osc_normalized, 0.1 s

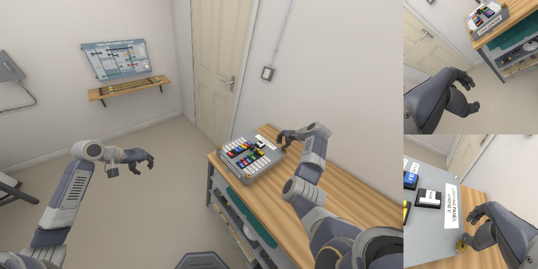R 630 -502 85, 0 0 -100, 100 -1 0, 27, tips 17 29 123, 24 72 125, 7 72 125, -10 41 66, -21 39 59. L 471 241 137, 0 0 -100, -62 78 0, 35, tips 15 -22 125, 24 -72 125, 6 -72 125, -10 -41 65, -21 -39 59. Base. Head -3 43. Camera 118 -4 672, 73 -4 -68, -5 -100 0

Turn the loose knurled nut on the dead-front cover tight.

[-0.028, -0.014, 0.002, 0.000, 0.000, 0.000, 0.30, -0.001, -0.006, 0.000, 0.000, 0.000, 0.000, 0.000, 0.000, 0.000, 0.000, 0.000, 0.000, 0.000, 0.000, 0.000, 0.000, 0.000, 0.000, 0.000, 0.000, 0.000, 0.27, 0.000, 0.000, 0.000, 0.000, 0.000, 0.000, 0.000, 0.000, 0.000, 0.000, 0.000, 0.000, 0.000, 0.000, 0.000, 0.000, 0.000, 0.000, 0.000, 0.000]
